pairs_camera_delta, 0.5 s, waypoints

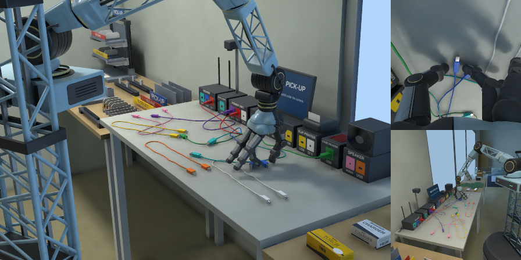R 231 94 1750, 1 92 39, -91 17 -37, 30, tips 0 -28 176, 30 120 161, 0 25 178, -30 116 164. Base. Camera 705, -4 -94 -33

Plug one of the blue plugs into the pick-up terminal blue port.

position x=-6 y=-47 z=-15 rotation rx=+1.0 ry=+34.4 rz=+12.6 grip=-6 thumb thumb_x=+0 thumb_y=+4 thumb_z=-1 index index_x=+0 index_y=+5 index_z=-4 middle middle_x=+0 middle_y=-3 middle_z=-1 ring ring_x=+0 ring_y=+9 ring_z=-7
